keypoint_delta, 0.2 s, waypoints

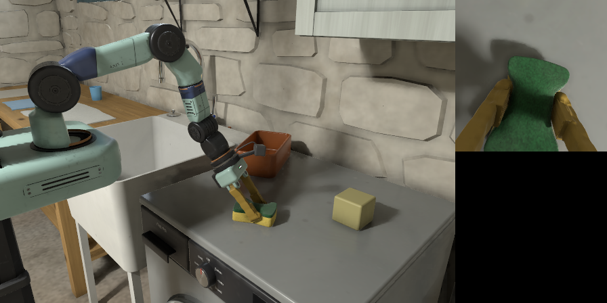R 64 421 731, 54 82 -19, -33 0 -95, 41. Camera 447, 0 36 93, 100 1 0

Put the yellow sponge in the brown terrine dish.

R505501462498499499502501507
